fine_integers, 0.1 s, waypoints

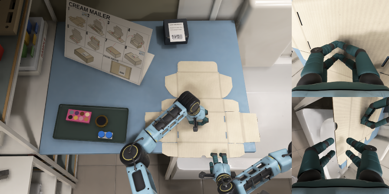R 344 -15 902, 70 0 -71, 71 0 70, 28, tips 19 -22 131, 19 22 131, -19 22 131, -19 -22 131. L 534 43 874, 1 -35 -94, -1 94 -35, 0, tips 18 0 128, 19 -9 131, -19 -8 131, -19 1 128. Base. Camera 59 277 2159, 41 1 -91, 3 -100 0
34403,-1475,90245,17576,17669,7250,2827,1859,-2248,13115,1857,2199,13128,-1857,2199,13128,-1857,-2201,13128,53425,4277,87375,-174,30876,-5505,0,1830,-18,12781,1857,-911,13114,-1857,-806,13085,-1857,88,12757,0,0,0

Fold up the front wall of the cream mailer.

34474,-1531,90169,17580,17676,7241,2829,1859,-2222,13109,1857,2231,13136,-1857,2231,13136,-1857,-2229,13136,53305,4086,86683,-55,30874,-5428,0,1857,-1640,11771,1857,2468,10825,-1857,2468,10885,-1857,-2486,11042,37,-20,4
